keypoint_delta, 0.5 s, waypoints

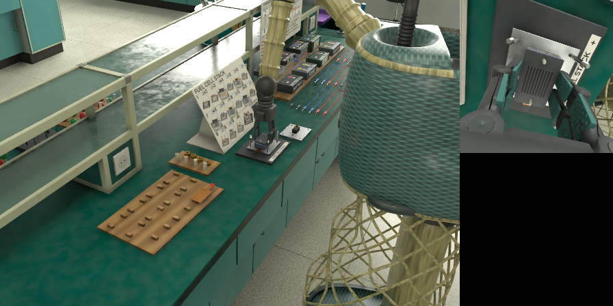R 139 1038 1776, 0 100 0, 87 0 -49, 49. Base. Camera 1934, 0 53 85, 100 0 0

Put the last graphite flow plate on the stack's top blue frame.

R500501500490501505510501494 B500500500
